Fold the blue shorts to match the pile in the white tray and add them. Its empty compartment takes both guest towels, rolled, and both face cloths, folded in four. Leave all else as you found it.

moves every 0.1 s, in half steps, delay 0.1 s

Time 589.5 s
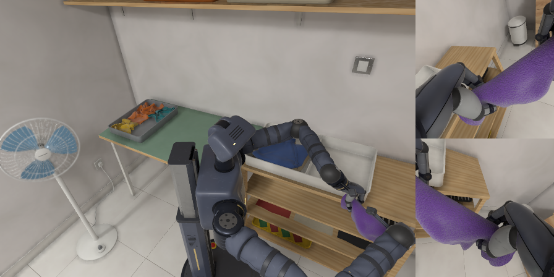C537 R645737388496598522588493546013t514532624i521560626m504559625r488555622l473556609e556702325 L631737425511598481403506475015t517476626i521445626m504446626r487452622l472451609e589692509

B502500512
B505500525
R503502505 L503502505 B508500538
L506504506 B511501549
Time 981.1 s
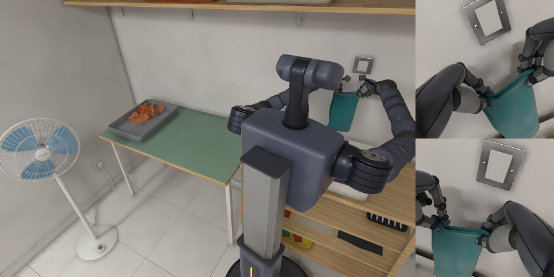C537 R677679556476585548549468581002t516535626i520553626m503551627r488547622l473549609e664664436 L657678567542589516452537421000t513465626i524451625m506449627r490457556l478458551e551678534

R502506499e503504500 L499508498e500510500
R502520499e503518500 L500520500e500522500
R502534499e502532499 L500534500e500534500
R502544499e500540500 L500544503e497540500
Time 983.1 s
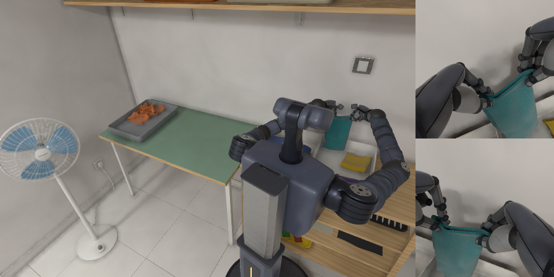C537 R677717556476585548549468581002t516535626i520553626m503551627r488547622l473549609e664700436 L657716567542589516452537421000t513465626i524451625m506449627r490457556l478458551e551714533

hold
L497498500
hold
hold
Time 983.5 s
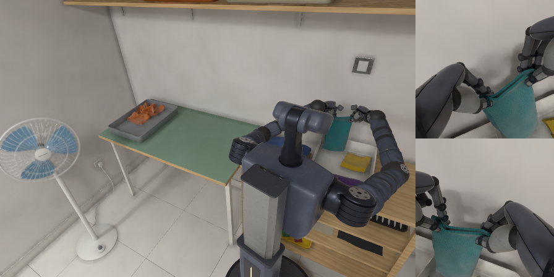C537 R677717556476585548549468581002t516535626i520553626m503551627r488547622l473549609e664702436 L657717567542589516452537421000t513465626i524451625m506449627r490457556l478458551e551717534

hold
L500502503
R505504506498500501500 L502504509
R510508515 L506508516
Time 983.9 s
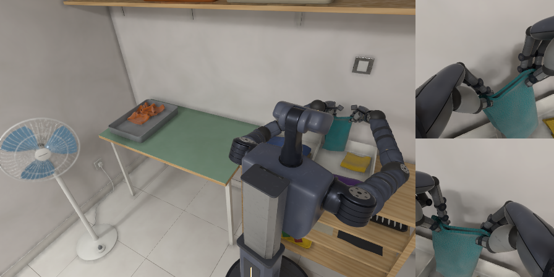C537 R677717556476585548549468581002t516535626i520553626m503551627r488547622l473549609e664702436 L657717568542589516451537421000t513465626i524451625m506449627r490457556l478458551e551717534

R508514516 L507516518
R505520509498502501500 L503522513498500501500
R498522494 L495524497
R490522482498500501500 L487524485497500503500
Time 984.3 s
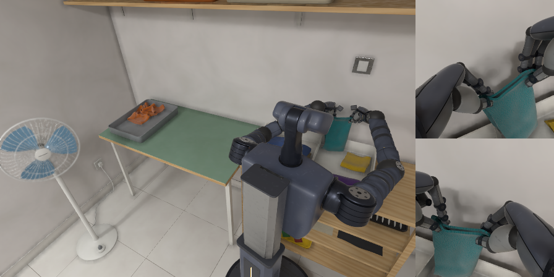C537 R678721559476585547550469581002t516535626i520553626m503551627r488547622l473549609e662703439 L658721570542590515451536420000t513465626i524451625m506449627r490457556l478458551e551718533

R488522476497500503500 L485524479
R488522476497500503500 L485522479497500503500
R485522476497500503500 L484524477
R487520475 L484522477497500503500
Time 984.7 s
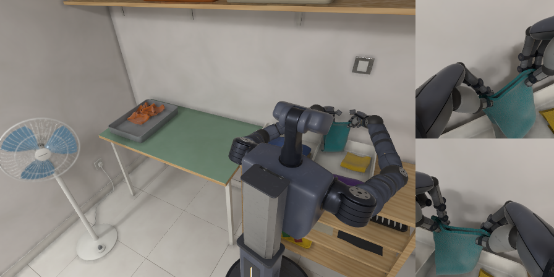C537 R676726554475585546550471581002t516535626i520553626m503551627r488547622l473549609e664706435 L656725566541590513451534420000t513465626i524451625m506449627r490457556l478458551e549721533

R487520475497500503500 L484522477
R487520475 L483520480497500503500
R487522477497498503500 L483522480
R487522477 L485522479497500503500
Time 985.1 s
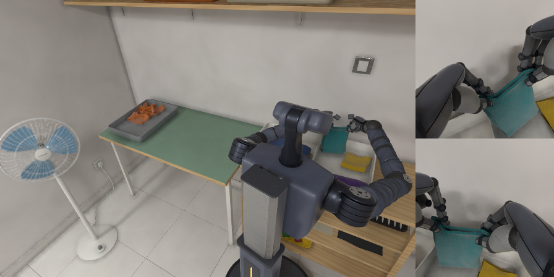C537 R672731549473586544551474582002t516535626i520553626m503551627r488547622l473549609e666711429 L652730560540591511450532419000t513465626i524451625m506449627r490457556l478458551e545725532

R487522477497500503500 L485524479
R488524476 L485524479497500503500
R488522476497500503500 L485524479497500503500
R488524476496500501500 L485524481497500503500
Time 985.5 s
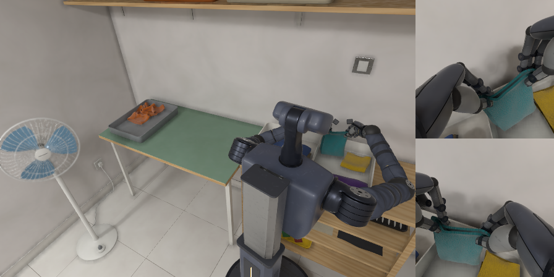C537 R670735545472586543551475582002t516535626i520553626m503551627r488547622l473549609e667714425 L650735556538592509450529419000t513465626i524451625m506449627r490457556l478458551e543728531

R488522479496500501500e508506481 L485524481e484508500
R489522480497500503500 L486524483497500503500
R492518484 L489518486
R494514487498500501500 L491514489
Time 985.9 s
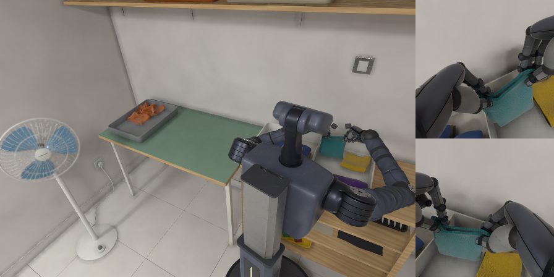C537 R667740540471587541552478583002t516535626i520553626m503550627r488547622l473549609e668717420 L647740551537592507449527418000t513465626i524451625m506449627r490457556l478458551e540731530

L495508494
R500502497
hold
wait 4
R498504494498500501500 L495506497
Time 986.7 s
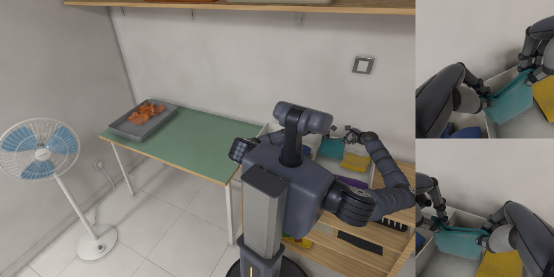C537 R667741539471587540551479583002t516535626i520553626m503550627r488547622l473549609e668717420 L646741550537592507449527418000t513465626i524451625m506449627r490457556l478458551e539731530

R495510488 L492512491498498501500
R492516481498498501500 L490516485497498503500
R491520476 L488520482
R489522478497500503500 L486524480498500504500
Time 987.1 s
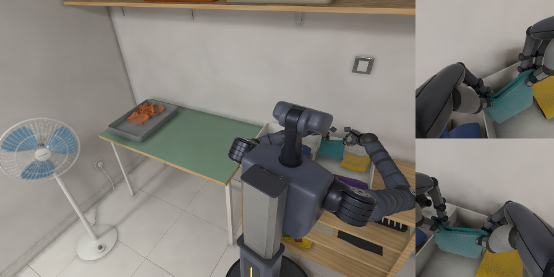C537 R665743537470587539551480584002t516535626i520553626m503550627r488547622l473549609e669719417 L645743548537593506450525417000t513465626i524451625m506449626r490457556l478458551e538734528

R489522478 L485524481498500504500
R489522478496500501500 L486524480497500503500
R489524478 L486524480497500503500
R489524478497500503500 L486524480497500503500
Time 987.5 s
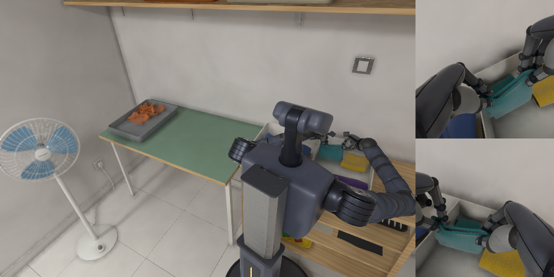C537 R662748532470588537551482584002t516535626i520553626m503550627r488547622l473549609e669722413 L642748543535594505449523417000t513465626i524451625m506449626r490457556l478458551e536736527

R489524478 L486526480497500503500
R489524478497500503500 L486526480
R491522479 L486524480497500503500
R493518482496500501500 L489518486
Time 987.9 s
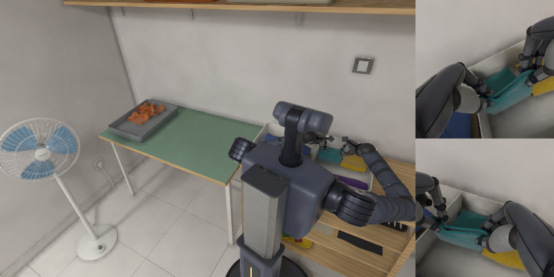C537 R660754528468588536552484584002t516535626i520553626m503550627r488547622l473549609e669725409 L640754539534594503449521417000t513465626i524451625m506449626r490457556l478458551e533739525

R495514488 L492514491
R499508493 L495510497
L497504500
hold
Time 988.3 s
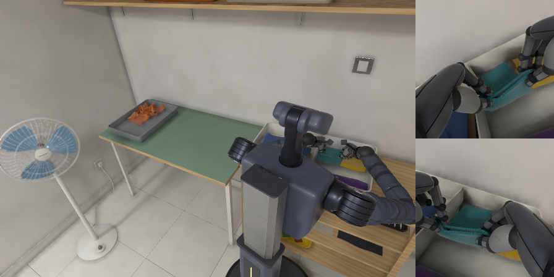C537 R659756526468588535552486584002t516535626i520553626m503550627r488547622l473549609e669726408 L639756537534594502449520416000t513465626i524451625m506449626r490457556l478458551e532740524

R502498499
hold
R504496505 L501498507500500503500
R509492511 L503494513
R513490515500500503500 L508492519
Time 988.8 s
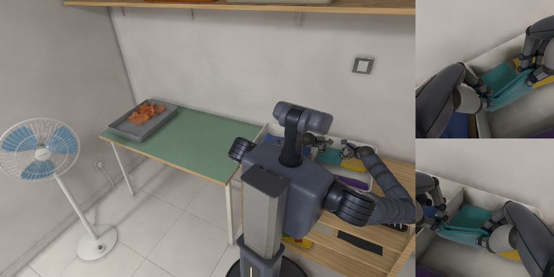C537 R659756526468588535552486584002t516535626i520553626m503550627r488547622l473549609e668726408 L639756538533594502449519416000t513465626i524451625m506449626r490457556l478458551e533740524

R514490520 L511492522498498501500
R516490523 L510492525e512484511
R516492523 L510494525500500503500
R516496523498500501500 L510498525
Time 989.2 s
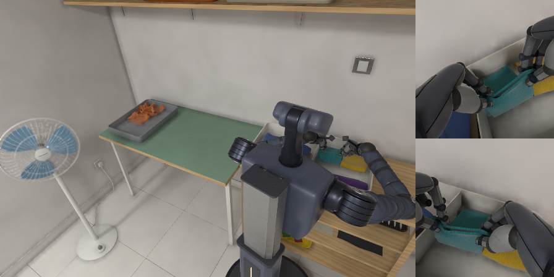C537 R662754531467588534552486585002t516535626i520553626m503550627r488547622l473549609e668723414 L642754543532595501449518416000t513465626i524451625m506449626r490457556l478458551e536737526

R516498523 L512500527500500503500
R516500523 L512502527
R516502523501500502500 L512504527
R518504522e496488524 L513506525500500503500
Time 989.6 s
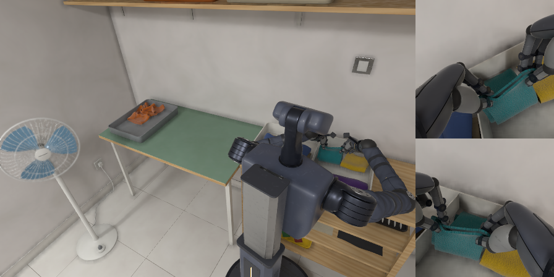C537 R665754536466588534551487585002t516535626i520553626m503550627r488547622l473549609e666722419 L645754548531595501449517416000t513465626i524451625m506449626r490457556l478458551e539735527

R518504522498500501500 L512508524
R518506522 L512508524
R516508523 L510510525
R515508521 L510510525
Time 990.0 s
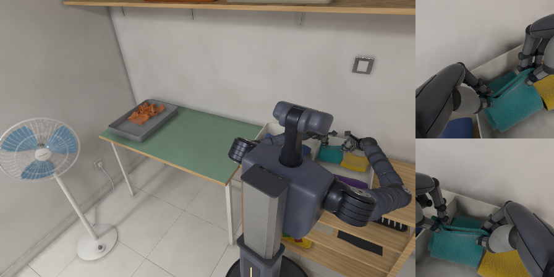C537 R668756541465588533551489585002t516535626i520553626m503550627r488547622l473549609e665720423 L647755552530595500448516416000t513465626i524451625m506449626r490457556l478458551e541734527

R517508520 L510512525
R517510520501502502500 L511514522
R517514520 L508516522500498503500
R515516519 L508518522
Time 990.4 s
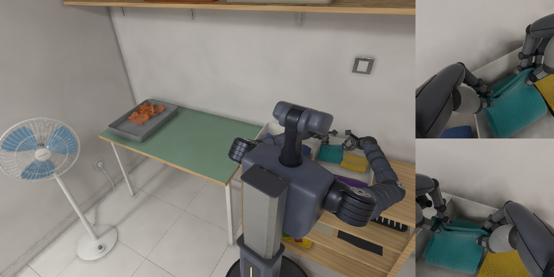C537 R671758545464587533552489585002t516535626i520553626m503550627r488547622l473549609e662719429 L650758557530595500448516416000t513465626i524451625m506449626r490457556l478458551e543733527

R515516519500500500500 L509518521501500502500
R514516517 L509520521
R513518515 L507520521
R513518515 L505520519
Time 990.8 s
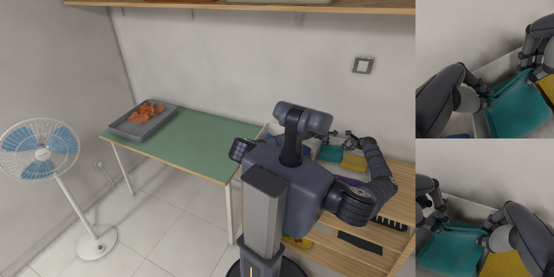C537 R673762549464587533552489585002t516535626i520553626m503550627r488547622l473549609e658719435 L653762561529596500448516416000t513465626i524451625m506449626r490457556l478458551e546732526

R513518515 L507522518
R512514511 L504518515
R508510506 L500514510
L499508506
